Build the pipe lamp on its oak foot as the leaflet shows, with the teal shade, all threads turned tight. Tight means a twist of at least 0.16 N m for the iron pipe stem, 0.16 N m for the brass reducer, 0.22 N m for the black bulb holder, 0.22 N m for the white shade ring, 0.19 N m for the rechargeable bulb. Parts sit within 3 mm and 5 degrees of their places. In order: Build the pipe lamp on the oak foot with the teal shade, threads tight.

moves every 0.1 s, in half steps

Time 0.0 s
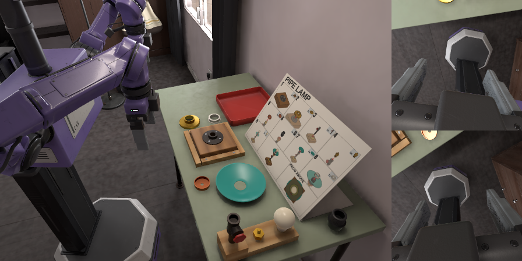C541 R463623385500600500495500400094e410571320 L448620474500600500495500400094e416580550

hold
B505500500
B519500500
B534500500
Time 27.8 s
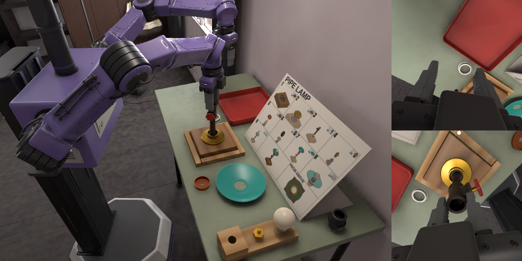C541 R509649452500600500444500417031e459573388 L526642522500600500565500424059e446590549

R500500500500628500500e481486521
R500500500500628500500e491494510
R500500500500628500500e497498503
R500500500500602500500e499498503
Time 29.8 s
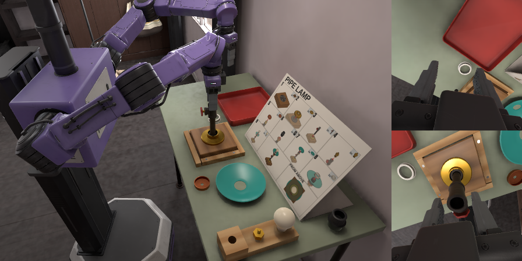C541 R509648452500600500519500402046e467583380 L526642522500600500565500424059e446590549

R500500500500372500500
R500502500500372500500e520544487
R500500500500372500500
R500500500500372500500e518544490
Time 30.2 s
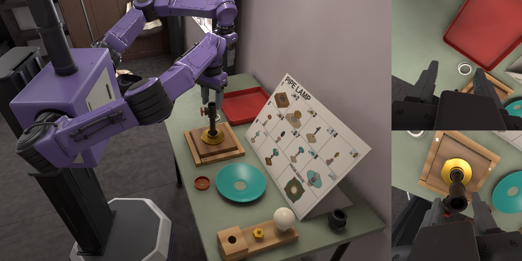C541 R509648452500600500586500450046e471591377 L526642522500600500565500424059e446590549

R500500500499372498500
R499502498499372498500e515544494
R499500498499372498500
R500500500500372500500e512546502
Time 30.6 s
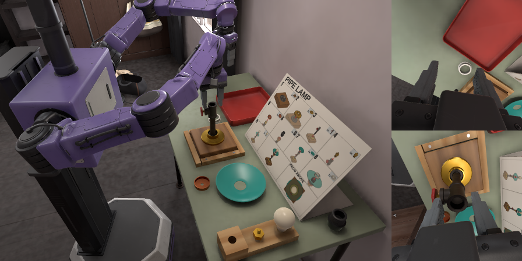C541 R509648452500600500595500532046e473599376 L526642522500600500565500424059e446590549

R500500500500370500500
R500502500500370500500e509548505
R500500500500372500500
R500500500500372500500e505546511
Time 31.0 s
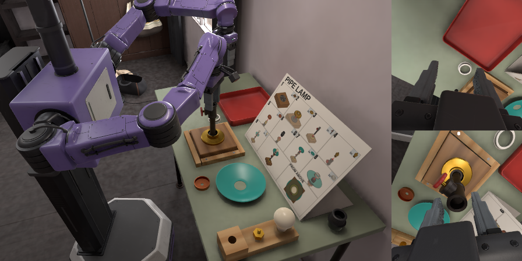C541 R509648452500600500537500593046e475607376 L526642522500600500565500424059e446590549

R498500501499372498500
R500502500499372498500e501546508
R498500501500372500500e501542513
R500500500500372500500
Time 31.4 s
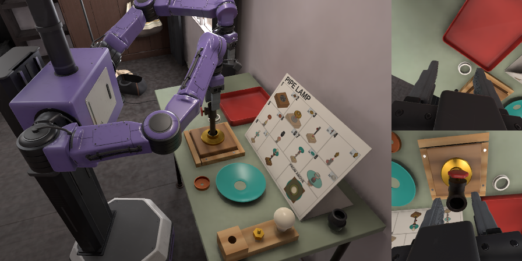C541 R509648452500600500454500589046e475615378 L526642522500600500565500424059e446590549

R500502500500372500500e499520509
R500504500500372500500e499510503
R499506498500372500500e501506502
R499506498500378500500
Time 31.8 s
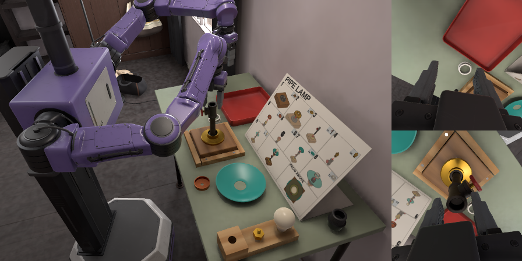C541 R509649452500600500403500524046e475619379 L526642522500600500565500424059e446590549

R500502500500418500500
hold
R500500500
R499500498500500500500
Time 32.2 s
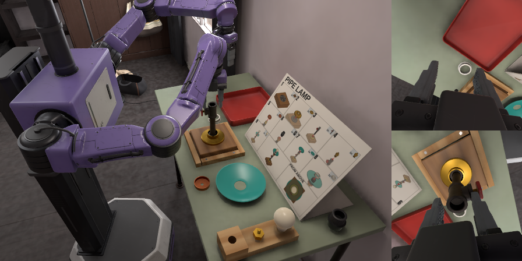C541 R509649452500600500400500498046e475620380 L526642522500600500565500424059e446590549

hold
R500500500500500500460
R500500500500500500460
R500500500500500500462
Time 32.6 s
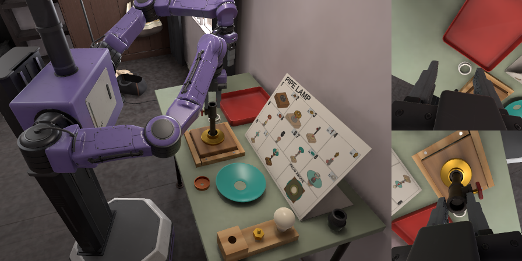C541 R509649452500600500400500498032e475620380 L526642522500600500565500424059e446590549

hold
R500500500500526500500
R500500500500574500500e502478488
R500500500500612500500
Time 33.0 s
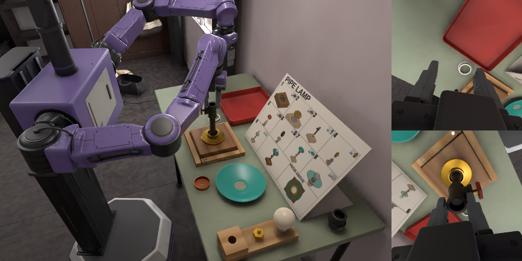C541 R509649452500600500404500527032e475619379 L526642522500600500565500424059e446590549

R500500500500628500500e502462488
R500500500500632500500
R500500500499632498500e499458492
R500500500500632500500
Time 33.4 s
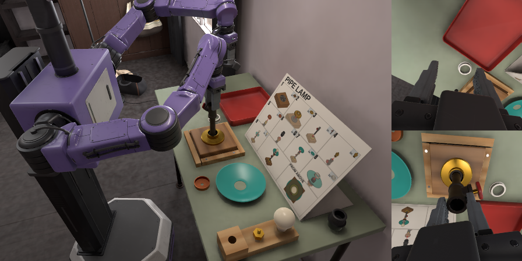C541 R509649452500600500459500591032e475611377 L526642522500600500565500424059e446590548

R500500500500632500500e498460494
R500500500500632500500
R500500500498632501500
R500500500498632501500e488452503
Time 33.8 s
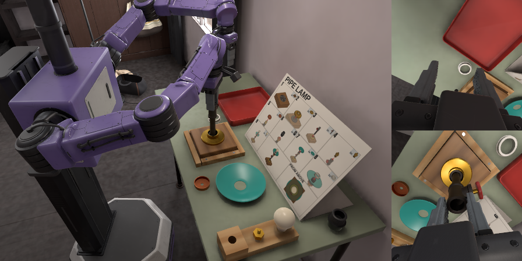C541 R509649452500600501544499590032e474602375 L526642522500600500565500424059e446589549

R500500500498632501500
R500500500498632501500e487460506
R500500500500632500500
R500500500500632500500e486462508
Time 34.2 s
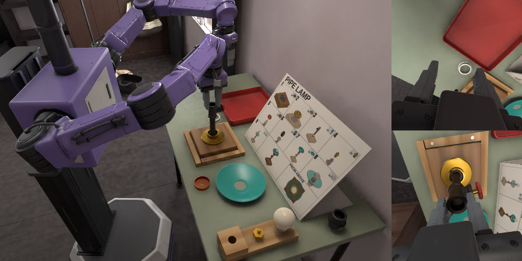C541 R509649452500600500597500523032e472593376 L526642522500600500565500424059e446590549

R500500500500632500500
R500500500500632500500e482460514
R498500501500632500500
R498500501500632500500e479462518
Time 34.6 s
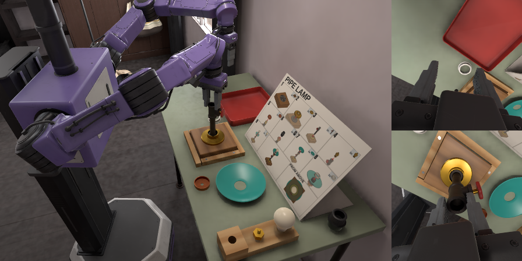C541 R509649452500600500579500439032e468585379 L526642522500600500565500424059e446590549

R500500500500632500500
R500500500500630500500
R500500500500632500500e474466526
R500500500498632501500
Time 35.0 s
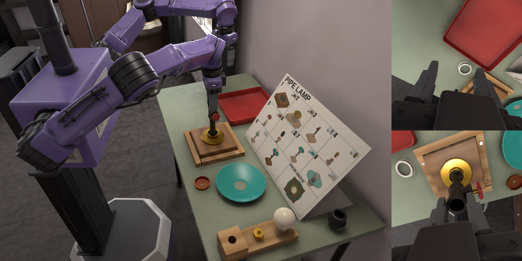C541 R509650452500600501504501400032e464578383 L526642522500600500565500424059e446590549

R500500500498632501500
R500500500498632501500e470472530
R500500500499632498500
R500500500497616499500e474482526
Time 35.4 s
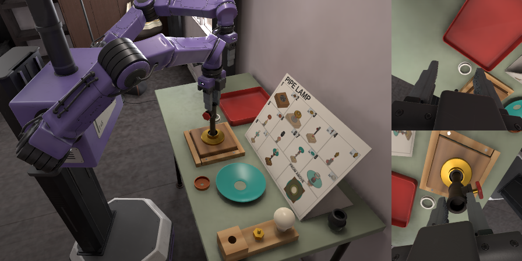C541 R509650452500600501426500433032e458573389 L526642522500600500565500424059e446590549

R500500500497588499500e488494514
R500500500500564500500
R500500500500554500500e498498501
R499500498500554500500e501500497
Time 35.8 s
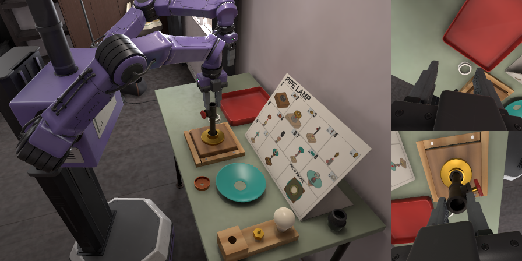C541 R509650452500600500404500472032e456571391 L526642522500600500565500424059e446590549

R500500500500554500500
R500500500500554500500e498500501
R500500500500554500500
R500500500500544500500e501500497
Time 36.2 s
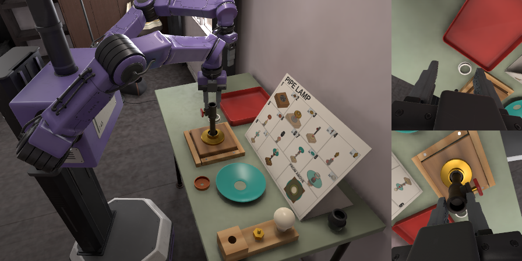C541 R509650452500600500400500506032e456572391 L526642522500600500565500424059e446590549

R500500500500526500500
R500500500502512499500
hold
hold
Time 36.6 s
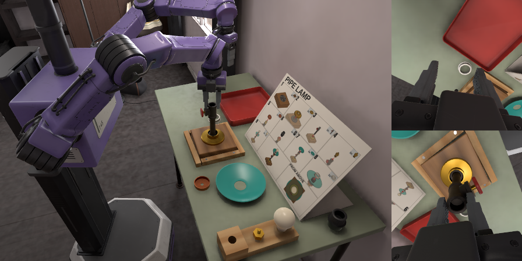C541 R509650452500600500401500512032e456571391 L526642522500600500565500424059e446590549

R500500500500504500518
hold
hold
hold
R499498498500498500500
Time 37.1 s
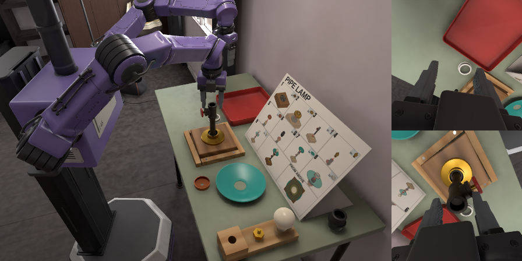C541 R509650452500600500401500514050e456571391 L526642522500600500565500424059e446590549

R499486498500490500500
R499472498500478500500
R502460490500450500500
R507458475500420500500e513500460
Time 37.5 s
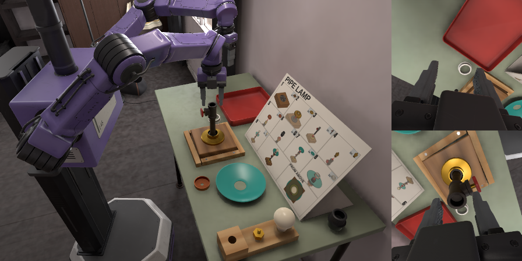C541 R509645451500600500400500498050e456570389 L526642522500600500565500424059e446590549

R513466449500396500500e522504434
R521480423500384500500e528510414
R526496404498378501500e530518402
R529510396498376501500e529530396
